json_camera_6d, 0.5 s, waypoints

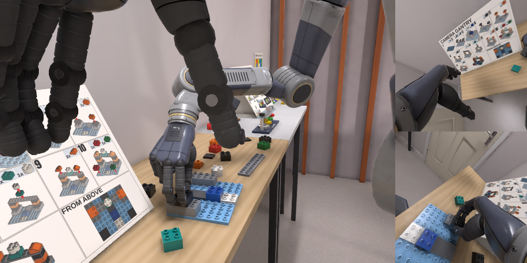R -30 124 512, 5 97 25, -31 25 -92, 25, tips 15 26 124, 24 67 125, 6 66 125, -10 43 56, -22 41 51. L -40 -2 158, 5 96 26, 98 0 -21, 96, tips 15 12 123, 21 -106 124, 4 -106 125, -13 -107 122, -28 -104 102. Base. Camera 296, -5 -96 -26
{"right": {"position": [-0.030, 0.124, 0.512], "rotation": [0.950, 0.033, -0.311, -0.309, 0.250, -0.918], "gripper": 0.025, "thumb": [0.015, 0.026, 0.124], "index": [0.024, 0.067, 0.125], "middle": [0.006, 0.066, 0.125], "ring": [-0.010, 0.043, 0.056], "little": [-0.022, 0.041, 0.051]}, "left": {"position": [-0.040, -0.002, 0.158], "rotation": [0.200, -0.263, 0.944, 0.978, 0.000, -0.208], "gripper": 0.096, "thumb": [0.015, 0.012, 0.123], "index": [0.021, -0.106, 0.124], "middle": [0.004, -0.106, 0.125], "ring": [-0.013, -0.107, 0.122], "little": [-0.028, -0.104, 0.102]}, "base": [0.000, 0.000, 0.000]}

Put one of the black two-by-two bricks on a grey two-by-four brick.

{"right": {"position": [-0.030, 0.123, 0.514], "rotation": [0.950, 0.030, -0.311, -0.308, 0.258, -0.916], "gripper": 0.013, "thumb": [0.015, 0.025, 0.124], "index": [0.024, 0.068, 0.125], "middle": [0.006, 0.067, 0.125], "ring": [-0.010, 0.042, 0.056], "little": [-0.021, 0.041, 0.051]}, "left": {"position": [-0.042, -0.002, 0.158], "rotation": [0.201, -0.263, 0.944, 0.978, 0.000, -0.208], "gripper": 0.096, "thumb": [0.015, 0.012, 0.123], "index": [0.021, -0.106, 0.124], "middle": [0.004, -0.106, 0.125], "ring": [-0.013, -0.107, 0.122], "little": [-0.028, -0.104, 0.102]}, "base": [0.000, 0.000, 0.000]}
